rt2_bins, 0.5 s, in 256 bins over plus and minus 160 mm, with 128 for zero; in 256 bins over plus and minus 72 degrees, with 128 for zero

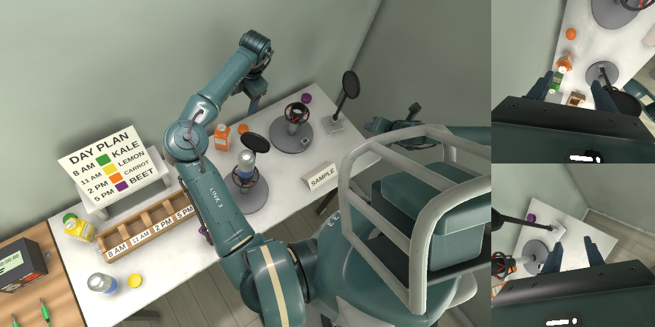R 419 -282 147, 57 -8 -82, -52 -81 -28, 41. L 556 124 261, 1 13 -99, -92 -39 -6, 72. Base. Camera 3 292 1040, 41 -14 -90, -28 -96 2

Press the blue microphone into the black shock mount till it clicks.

0 128 128 128 128 128 128 160 107 189 120 132 121 163 87 128 128 128
